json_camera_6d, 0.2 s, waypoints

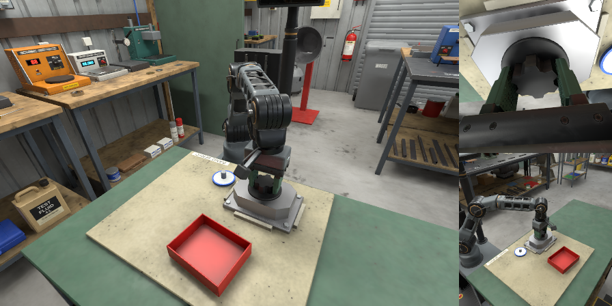R 89 73 566, 3 84 54, -88 -23 41, 51. Base. Camera 454, -3 -84 -54
{"arm": {"position": [0.089, 0.073, 0.566], "rotation": [-0.469, 0.488, -0.736, -0.883, -0.233, 0.408], "gripper": 0.051}, "base": [0.000, 0.000, 0.000]}

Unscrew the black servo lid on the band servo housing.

{"arm": {"position": [0.089, 0.073, 0.564], "rotation": [-0.190, 0.534, -0.824, -0.981, -0.080, 0.174], "gripper": 0.065}, "base": [0.000, 0.000, 0.000]}
